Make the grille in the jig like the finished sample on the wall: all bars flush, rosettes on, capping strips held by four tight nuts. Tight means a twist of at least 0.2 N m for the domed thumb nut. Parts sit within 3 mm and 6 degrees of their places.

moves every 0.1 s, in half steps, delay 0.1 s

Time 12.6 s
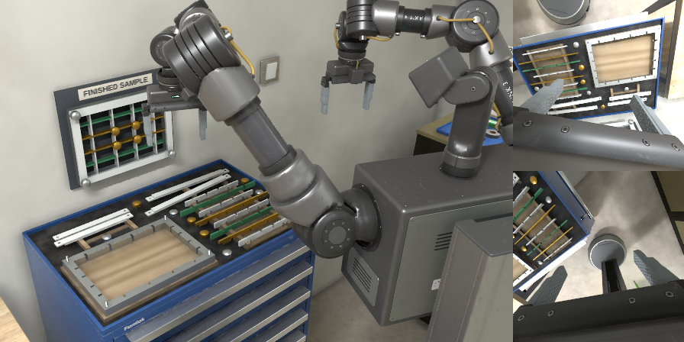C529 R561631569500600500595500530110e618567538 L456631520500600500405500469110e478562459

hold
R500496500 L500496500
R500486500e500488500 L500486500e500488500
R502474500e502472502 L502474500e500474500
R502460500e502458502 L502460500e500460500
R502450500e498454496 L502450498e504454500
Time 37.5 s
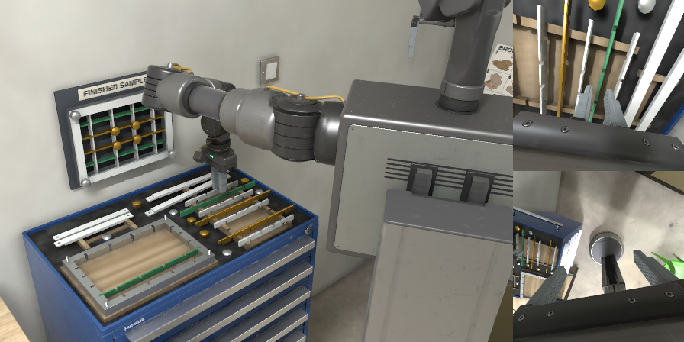C529 R608590552500600500596500473110e639527495 L477700581501600500434501575020e450605533

hold
hold
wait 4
L502506500
L502512500
L502520498
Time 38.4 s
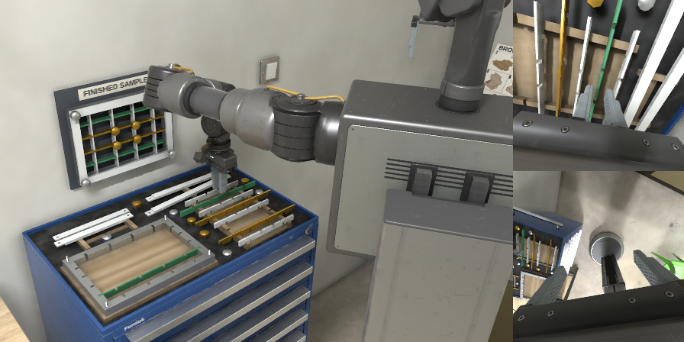C529 R608590552500600500596500473110e639527495 L477701581500600500434500575020e451605533

L500524498
L500526500
L500524500
L500520500
L500514500
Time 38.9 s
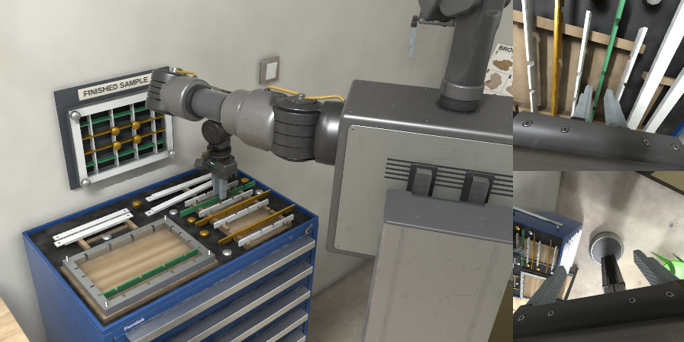C529 R608590552500600500596500473110e639527495 L477707581501600500434500575020e452608534

L500506500
hold
L500500498
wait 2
L500500500500500500480
hold
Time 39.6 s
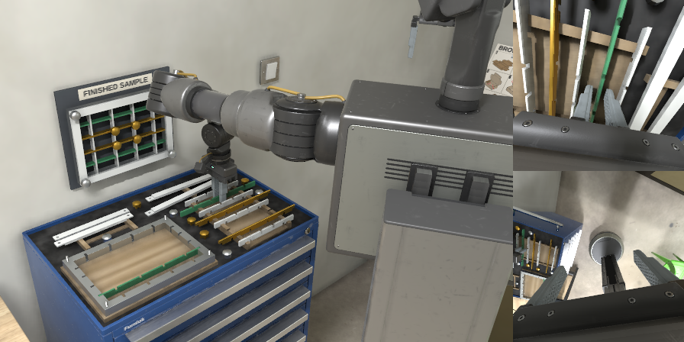C529 R608590552500600500596500473110e639527495 L477709581500600500434500575020e453609534

hold
hold
hold
hold
L502492500
L502478500
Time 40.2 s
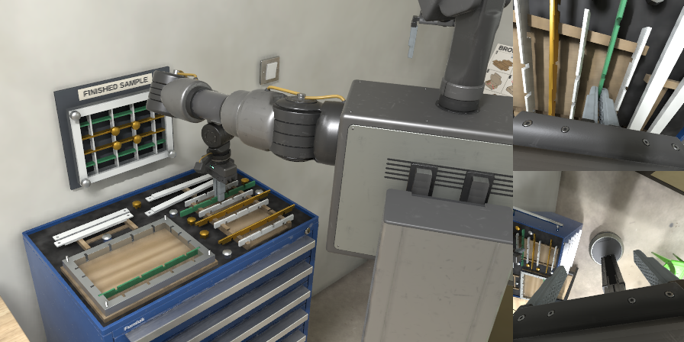C529 R608590552500600500596500473110e639527495 L477709581500600500434500575004e453609534

L496464496
L489452486
L477446473
L468444461
L454452446
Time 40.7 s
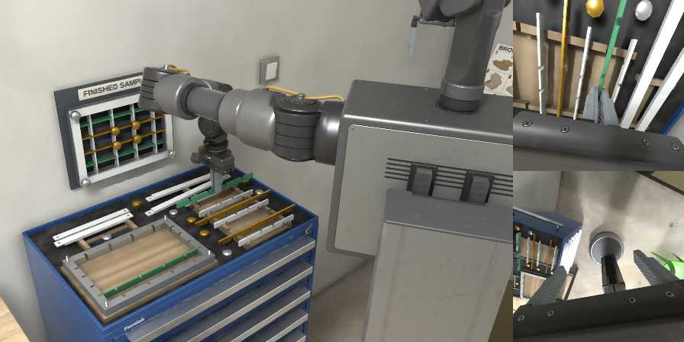C529 R608590552500600500596500473110e639527495 L474699578500600500434500575004e448605530

L443466434
L433482425
L429492421
L429496419
L429498417
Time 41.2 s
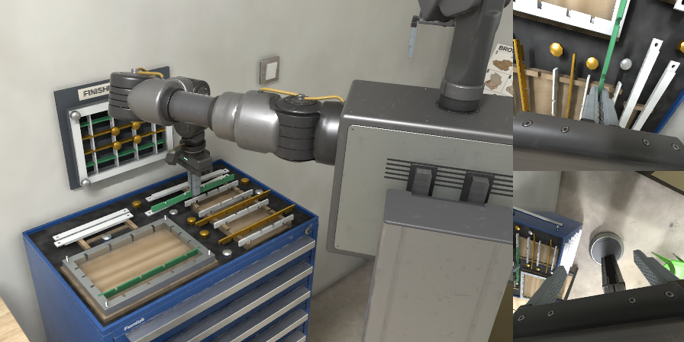C529 R608590552500600500596500473110e639527495 L461693563500600500434500575004e436602512

L427500415
L427500417
L429498419e476498409
L429498419e480500409
L429502417500500502500e484500407
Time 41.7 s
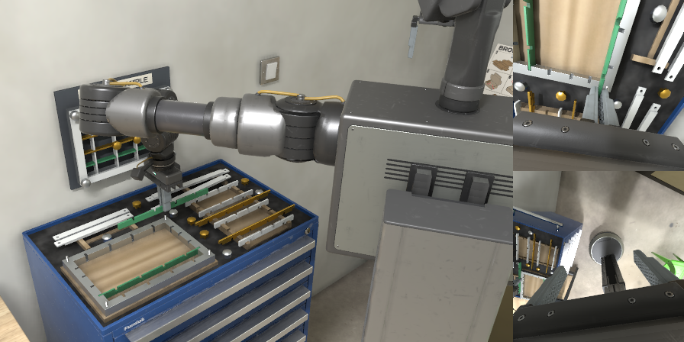C529 R608590552500600500596500473110e639527495 L441693540500600500434500575004e427600489

L431506419e490496413
L435514425e495494426
L443522436e498496442
L454530448e500500460
L468532463
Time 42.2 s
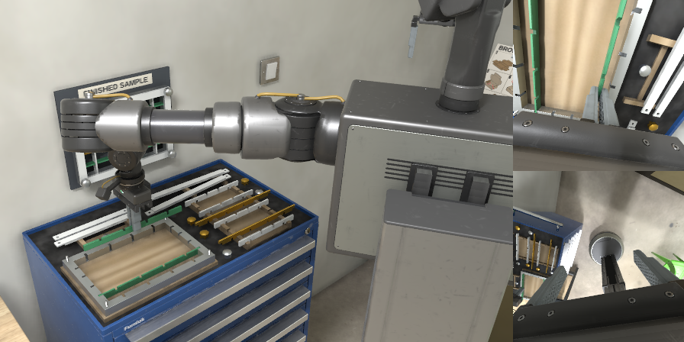C529 R608590552500600500596500473110e639527495 L426696522500600500434500575004e425599469

L479530477
L491526488
L498518494
hold
hold
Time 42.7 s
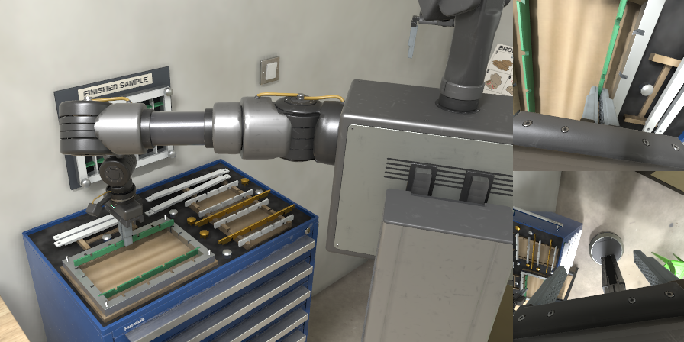C529 R608590552500600500596500473110e639527495 L422703518500600500434500575004e425600467

L500498500
hold
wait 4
L502502500498500498500
L500504500
L500508500
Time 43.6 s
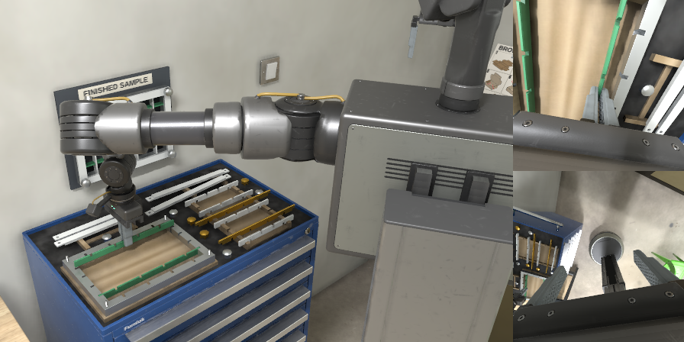C529 R608590552500600500596500473110e639527495 L422703518501600499434501575004e425600467

L500510500
L502512500
L500512500
L500512500
L500510500
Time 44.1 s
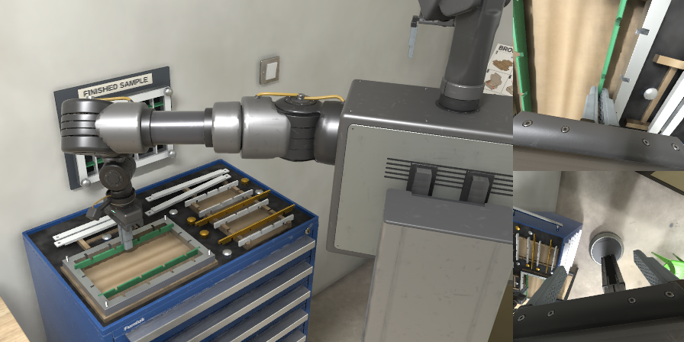C529 R608590552500600500596500473110e639527495 L422706518501600499434501575004e425600469

L502510498
L502510500
L500512500
L500512500
L500510498
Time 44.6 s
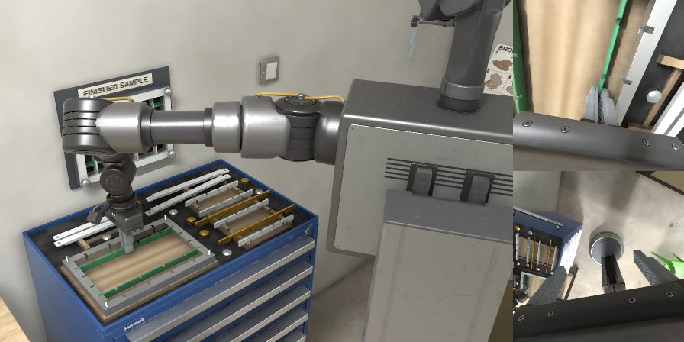C529 R608590552500600500596500473110e639527495 L422708518501600499434501575004e425601470

L500500500
hold
L500500500
hold
hold
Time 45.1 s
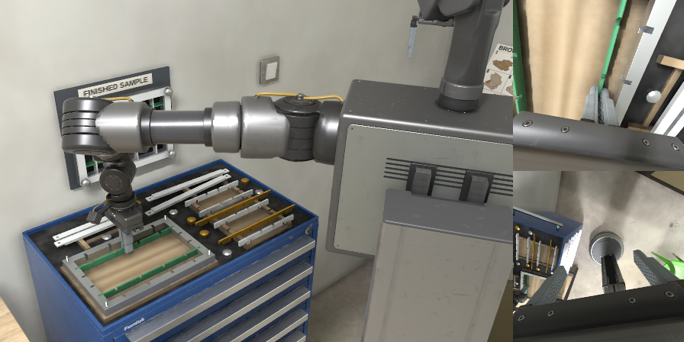C529 R608590552500600500596500473110e639527495 L422708518501600499434501575004e425601470

hold
L500500500500500500516
hold
hold
hold
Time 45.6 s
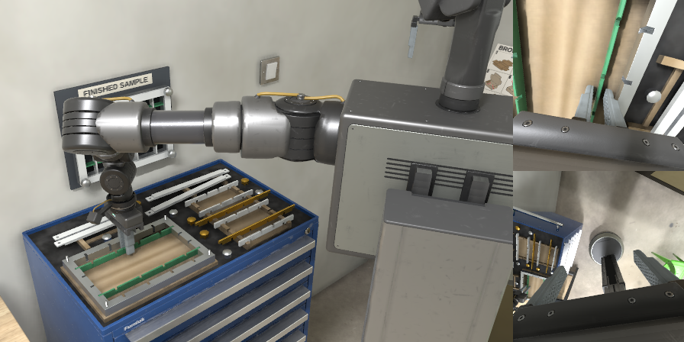C529 R608590552500600500596500473110e639527495 L422709518501600499434501575018e425601470

L502494500
L504482500
L510470500
L524462505
L540460510
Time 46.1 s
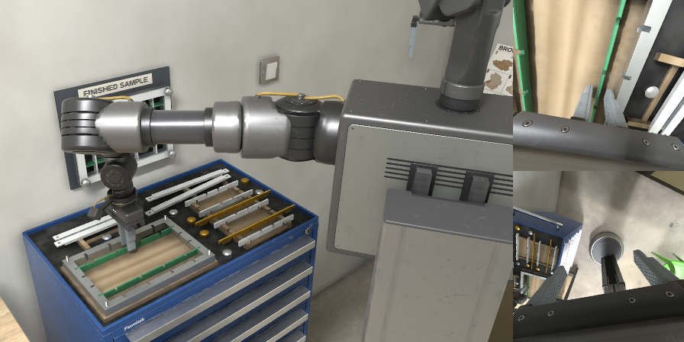C529 R608590552500600500596500473110e639527495 L423705518501600500434501575020e425600469

L557458514
L575464519
L591476524e501506530
L601488526e502510548
L605496528e505512564
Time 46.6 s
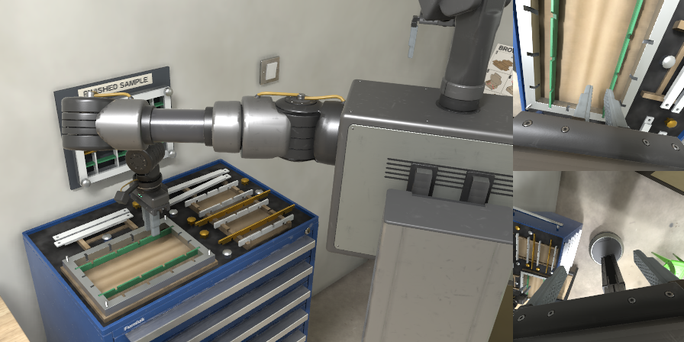C529 R608590552500600500596500473110e639527495 L440696523500600500434501575020e425599470

L607500526
L609500527500500500500
L607500526
L607500526
L607500526
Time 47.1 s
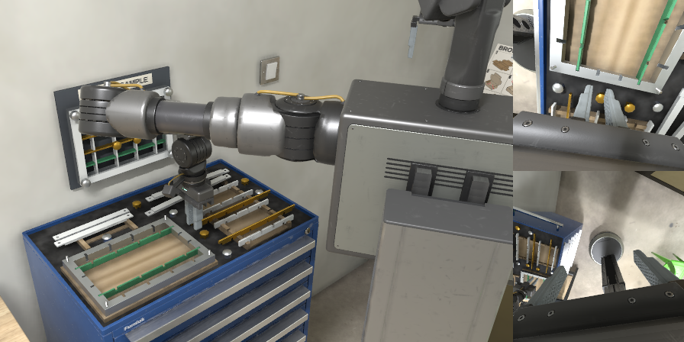C529 R608590552500600500596500473110e639527495 L466696529500600500434500575020e427601489

L607498526
L605500526
L605500526
L601502526e571504611
L597506524e578506603
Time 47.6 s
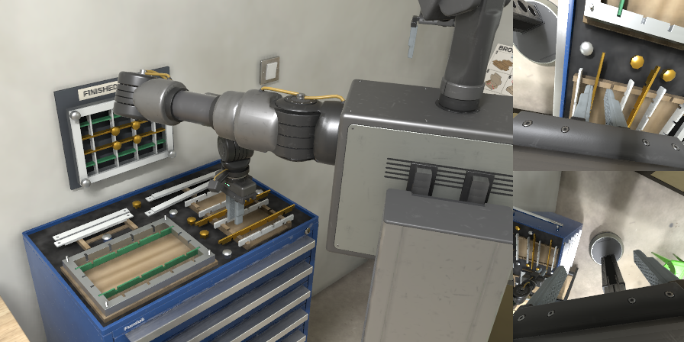C529 R608590552500600500596500473110e639527495 L492696536500600499434500575020e438603516

L585512522
L567516517500500500500
L550514512
L534514507
L520512505
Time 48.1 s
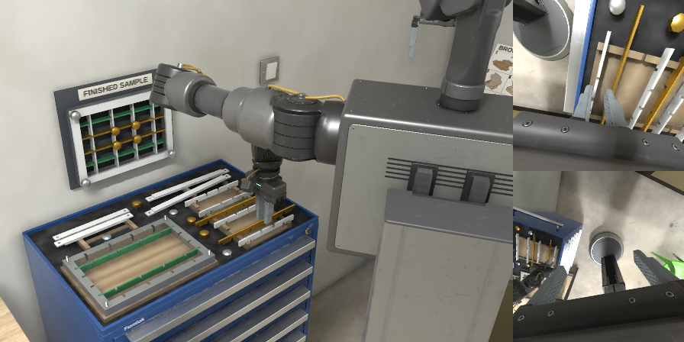C529 R608590552500600500596500473110e639527495 L510699541499600499434500575020e454606536

hold
hold
hold
hold
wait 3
L500506500
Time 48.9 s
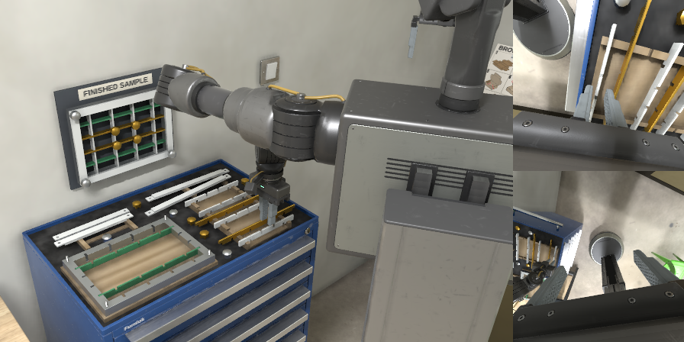C529 R608590552500600500596500473110e639527495 L511701542500600500434500575020e457607539

L500512500
L500520500
L500522500
L500526500
L500524498
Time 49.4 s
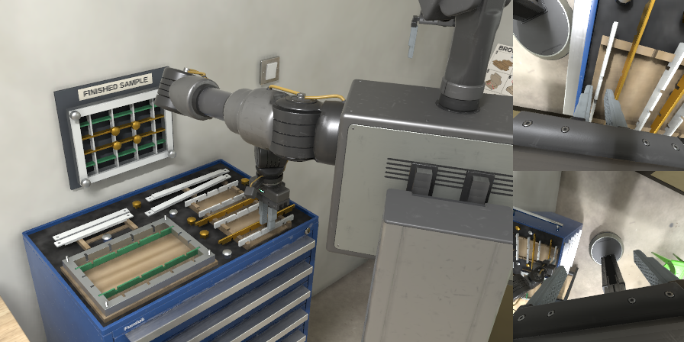C529 R608590552500600500596500473110e639527495 L511704542500600500434500575020e457609539

L500520500
L502512500
L500506500
hold
hold
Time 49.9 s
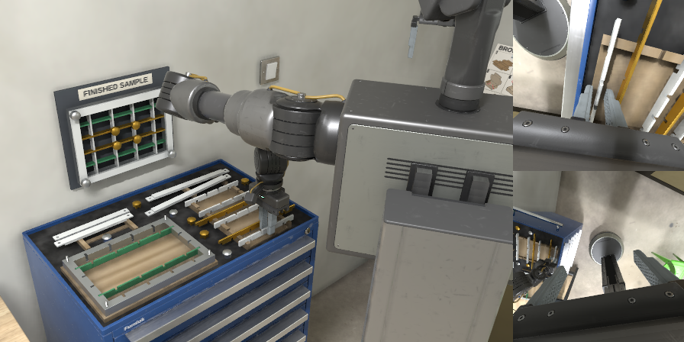C529 R608590552500600500596500473110e639527495 L511708542500600500434500575020e458612539

hold
L502500500500500500480
hold
hold
hold
hold
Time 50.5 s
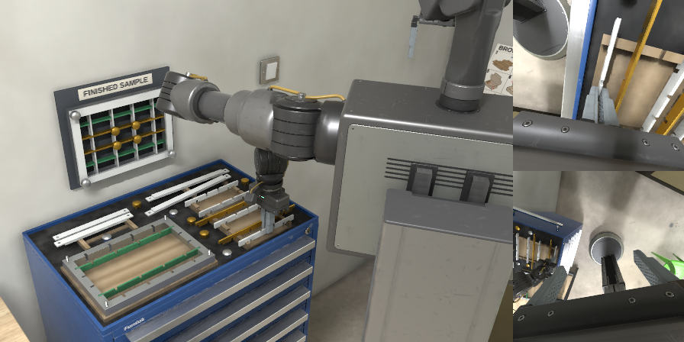C529 R608590552500600500596500473110e639527495 L511709542500600500434500575004e458612539

hold
L500494498
L500486498
L498472500500498500500
L498458500500496500500
L492450496500490500500
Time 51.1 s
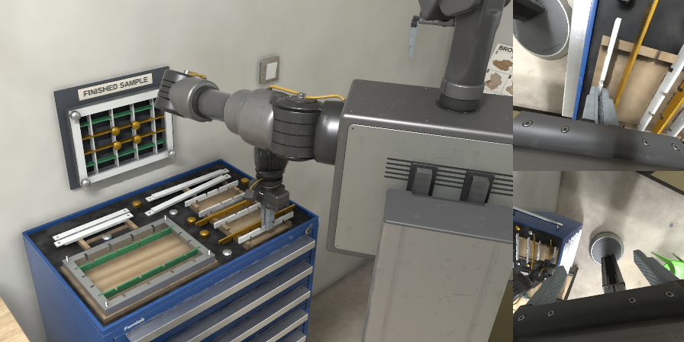C529 R608590552500600500596500473110e639527495 L511706542500600500434500575004e457610539

L482446491500482500500
L469452487500474500500e465466471
L457460482500468500500
L445474478500464500500
L435486473500462500500
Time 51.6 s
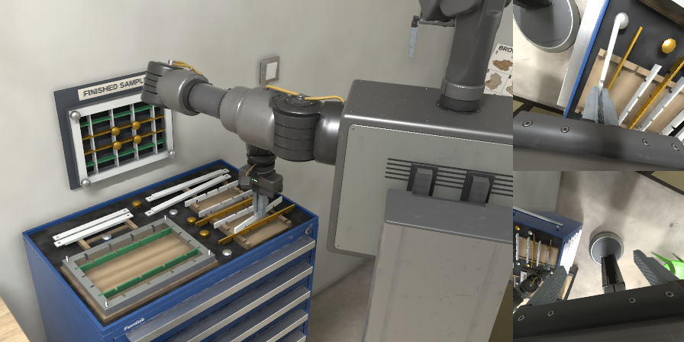C529 R608590552500600500596500473110e639527495 L504694539500600500420500560004e450603533

L427496469500460500500
L425500469500460500500
L423500469500460502500
L425500471500460502500
L425500469500460502500
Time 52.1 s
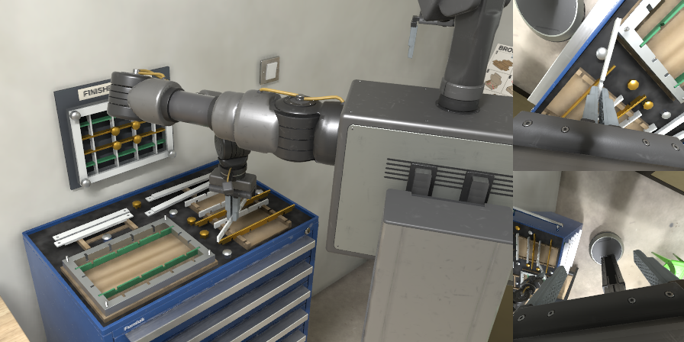C529 R608590552500600500596500473110e639527495 L486693531500600500405500530004e436602512

L425500469500460500500
L425498469500460500500
L425498471500460500500
L425500471500460500500
L425500469500458500500
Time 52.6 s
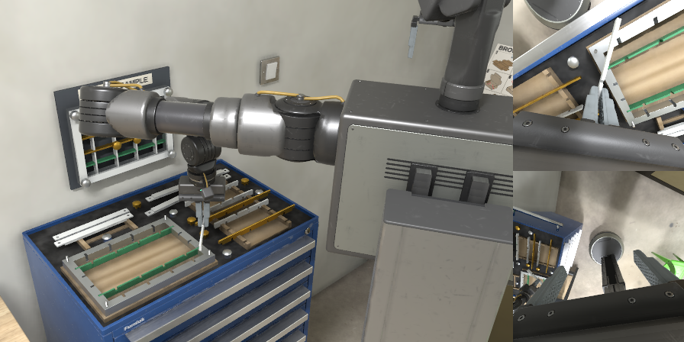C529 R608590552500600500596500473110e639527495 L468693524500600500400500496004e427601489

L425500469500460502500
L425498469500460502500
L427500471500460500500
L429504471500458500500
L435512473500460500500
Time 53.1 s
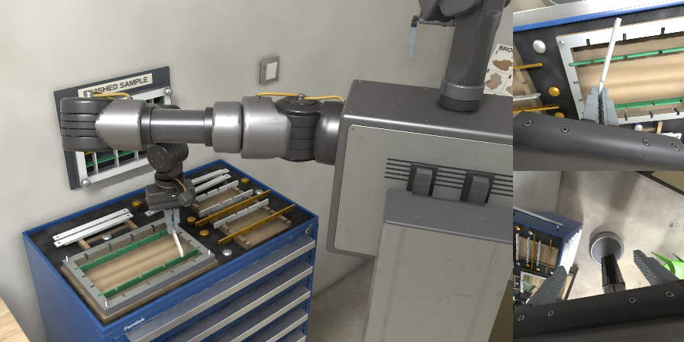C529 R608590552500600500596500473110e639527495 L450693516500600500408500462004e425599469

L445522478500464502500
L457530484500468502500
L468534489500474502500
L482530493502482500500
L492526496502488500500
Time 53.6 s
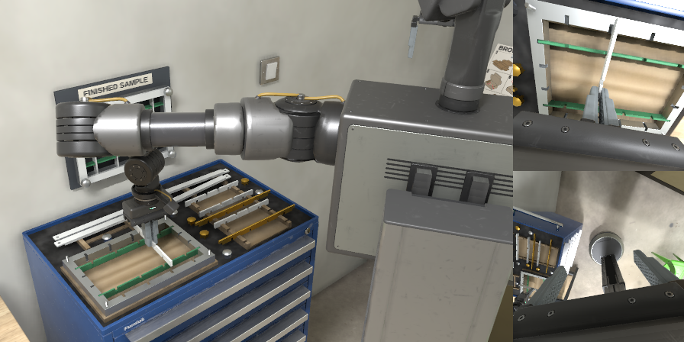C529 R608590552500600500596500473110e639527495 L438699512500600499421499438004e425598462

L498518498500492500500
hold
L502502500
hold
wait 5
L502502502
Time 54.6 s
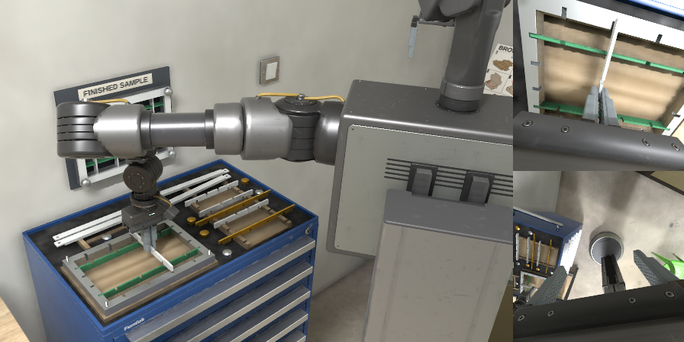C529 R608590552500600500596500473110e639527495 L438703512500600500424500435004e425599463

L502504502502500498500
L502508502
L500510500
L500512500e502510506
L500512500
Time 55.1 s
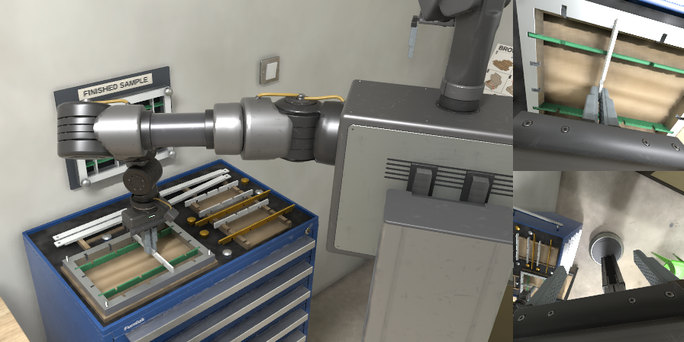C529 R608590552500600500596500473110e639527495 L438704512501600501424501435004e425600463

L502512500
L502512500
L502512500
L500510500
L502510500
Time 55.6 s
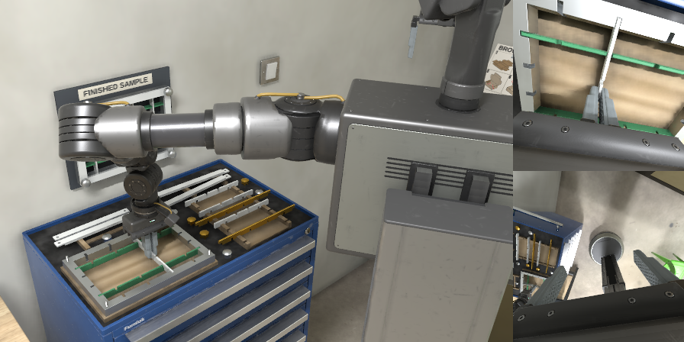C529 R608590552500600500596500473110e639526495 L438708512501600501425501434004e425601464

L502508500
hold
L500500500
hold
hold
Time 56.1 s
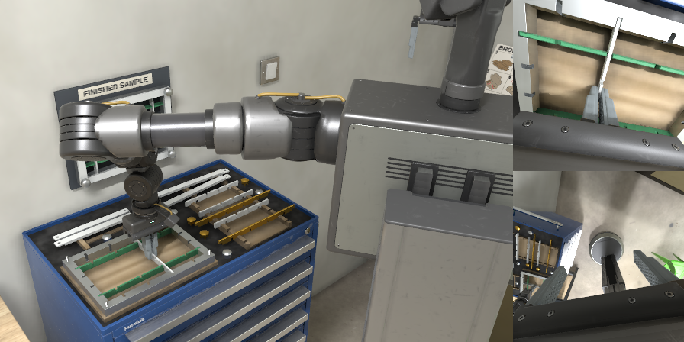C529 R608590552500600500596500473110e639526495 L438708512501600501424501434004e425601465

hold
hold
hold
L502500500500500500516
hold
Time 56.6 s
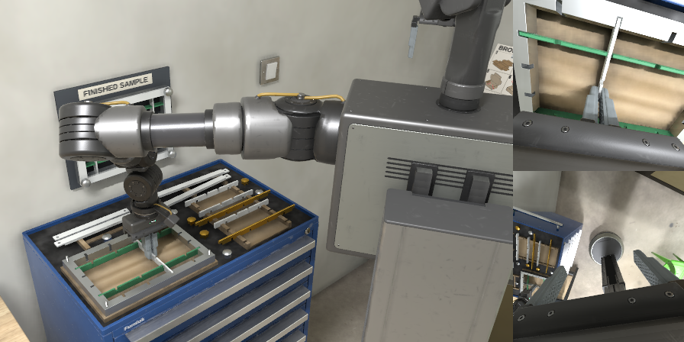C529 R608590552500600500596500473110e639526495 L438708512501600501424501435004e425601465

hold
hold
L500494500500502500500
L502484500500504500500
L506472502500508502500
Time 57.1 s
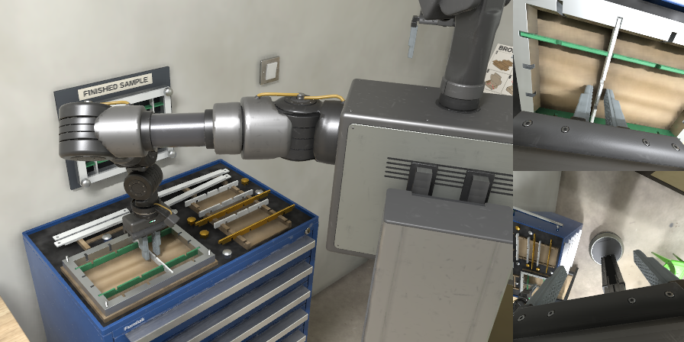C529 R608590552500600500596500473110e639526495 L438708512501600501424501435020e425601465

L512464508500514502500
L519462515500522500500
L529460523500528500500
L537466532500534500500
L544476540500538500500
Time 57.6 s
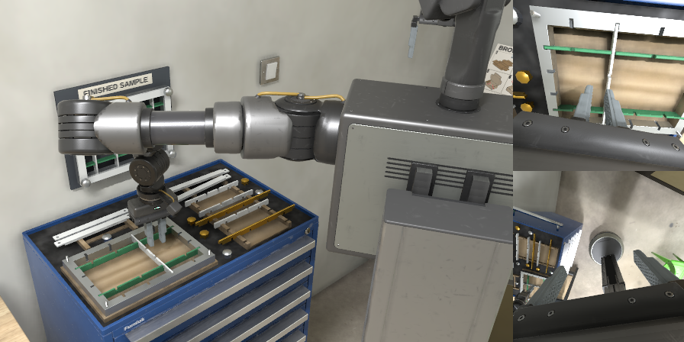C529 R608590552500600500596500473110e639526495 L441700515501600501416501446020e425599465

L550488544498542500500
L554494546498542500500
L556498548500542500500
L554500548500540500500
L554500546500540500500
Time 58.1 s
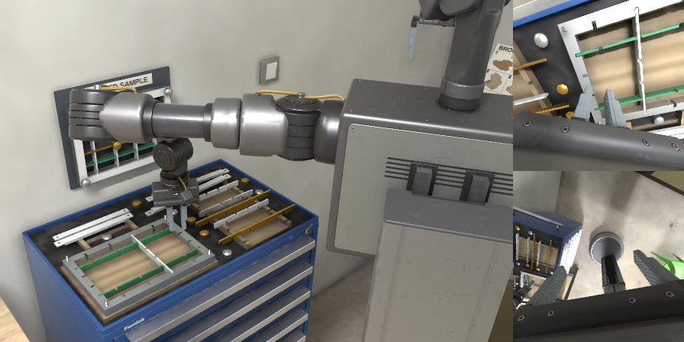C529 R608590552500600500596500473110e639526495 L455696527500600500402500482020e426599479

L554500544500540500500
L556498546500542500500
L554498546500540500500
L554500546500540500500
L554500544500540500500
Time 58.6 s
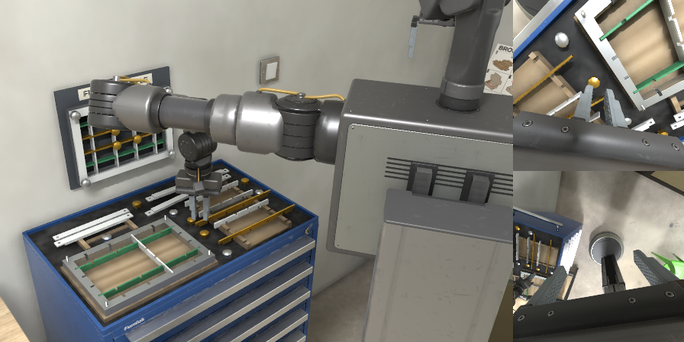C529 R608590552500600500596500473110e639526495 L468696538500600500401500516020e430601497

L554500546500540500500
L554498546502540500500
L554500546502540500500e533496567
L554500544500540500500e537494566
L552502546500540500500e541502564
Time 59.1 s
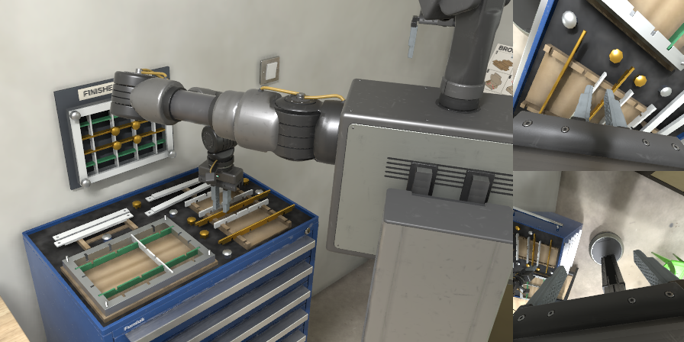C529 R608590552500600500596500473110e639526495 L481696550500600500413500549020e437602514

L550508542500538500500e540506558
L546514540500534500500
L539514534500528500500
L531514525500520500500
L521514517502514500500
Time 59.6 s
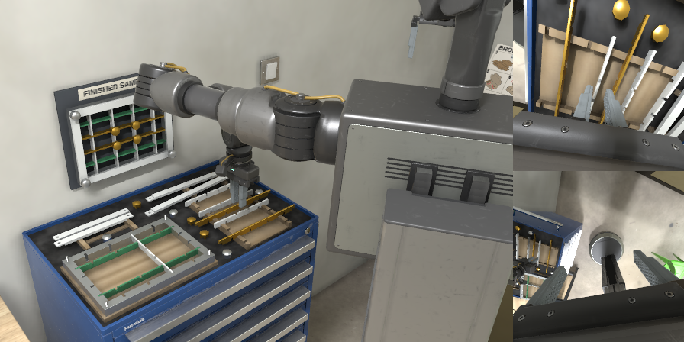C529 R608590552500600500596500473110e639527495 L492699560500600500431500572020e447603529

L512512508502508500500
hold
hold
L500500500500500500500
hold
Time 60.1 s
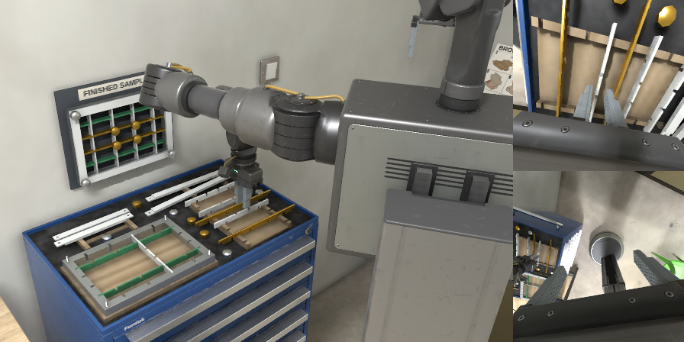C529 R608590552500600500596500473110e639526495 L494701561500600500434500575020e449604532

hold
hold
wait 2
L500504500
L500512500
L500520500
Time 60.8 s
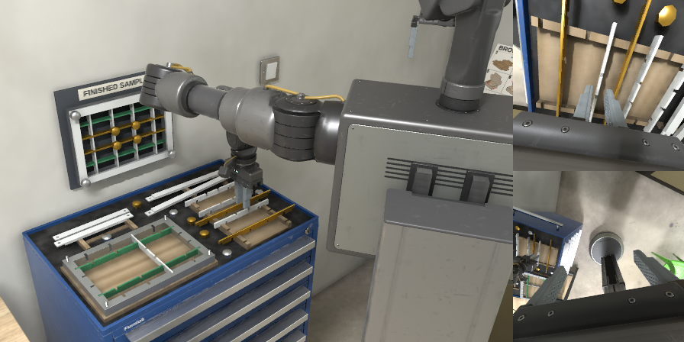C529 R608590552500600500596500473110e639526495 L494701562500600500434500576020e450604532

L498524498
L498524498
L500524500
L500520500
L502514500
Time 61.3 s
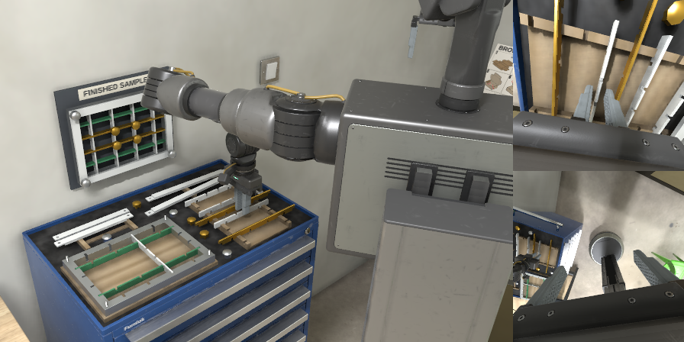C529 R608590552500600500596500473110e639526495 L494706562500600500434500576020e450607532

hold
hold
hold
L500500500500500500480
hold
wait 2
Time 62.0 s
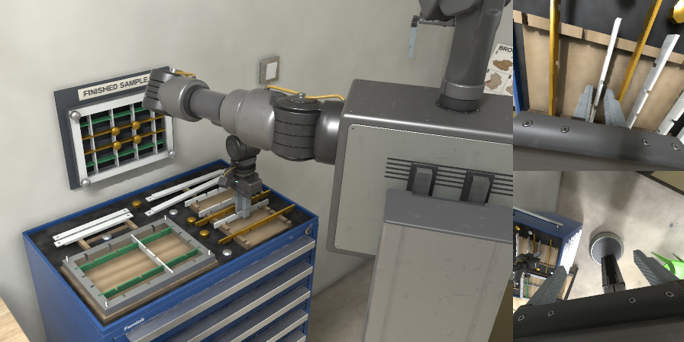C529 R608590552500600500596500473110e639526495 L494709562500600500434500576020e451608533

hold
hold
L500496500
L500490500
L500478500
L500466498500504500500
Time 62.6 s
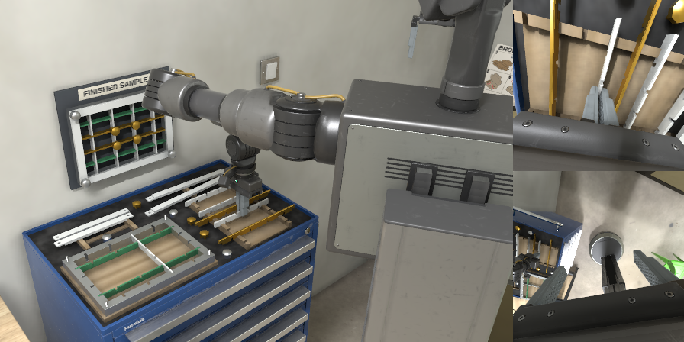C529 R608590552500600500596500473110e639526495 L494708562500600500434500576004e451607533

L500454498500508500500
L494450494500514500500
L489450488500520500500
L479456481500528500500
L471466475500534500500
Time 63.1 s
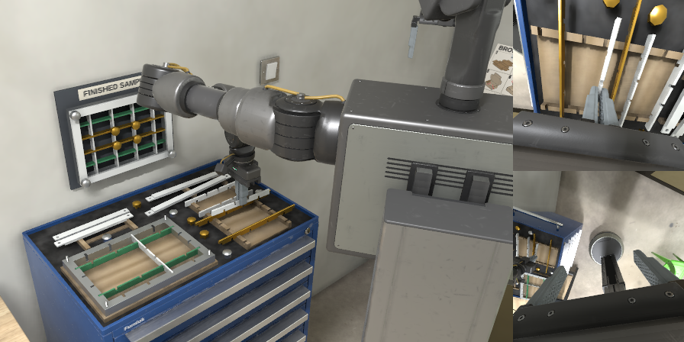C529 R608590552500600500596500473110e639527495 L494699561500600501440500580004e448603530

L463480466498538500500
L458490462498540500500
L454496458500540500500
L454498458500540500500
L456498458500540502500
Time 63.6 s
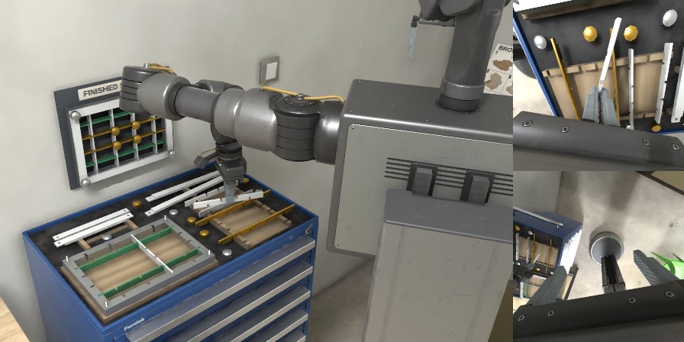C529 R608590552500600500596500473110e639527495 L485693554500600500467500594004e439601518

L454500458500540502500
L454500460500540500500
L454500458500540500500
L454498458500540500500
L454498458500540500500
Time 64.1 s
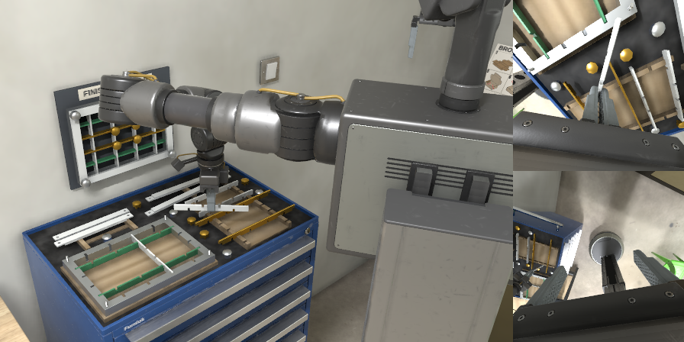C529 R608590552500600500596500473110e639527495 L473693542500600500504500600004e432601504

L454500458500540500500
L454500458500540500500
L454500458500540502500e485502433
L454500458500540500500e489506433
L456504460500540500500
